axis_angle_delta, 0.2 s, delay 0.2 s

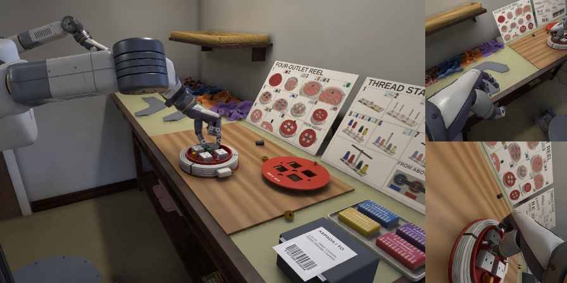R 605 -253 855, -3 -42 -91, 100 -9 1, 15, tips 15 26 124, 15 67 126, 7 45 63, -10 43 56, -22 42 51. L 422 360 1030, -10 -36 -93, -97 23 2, 27, tips 15 -14 124, 21 -77 125, 6 -34 76, -9 -32 67, -20 -34 61. Base. Camera 162 -966 1225, 49 78 -39, 85 -53 0

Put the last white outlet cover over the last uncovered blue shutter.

right position: 0.0 0.0 0.0; gripper: 2.0; thumb: 0.0 -0.3 0.0; index: 0.0 0.4 0.0; middle: 0.0 -0.1 0.4; ring: 0.0 -0.1 0.3; little: 0.0 -0.1 0.2
left position: 0.0 0.0 0.0; gripper: 2.7; thumb: 0.0 0.0 0.0; index: 0.0 0.0 0.0; middle: 0.0 0.0 0.0; ring: 0.0 0.0 0.1; little: 0.1 0.0 0.1
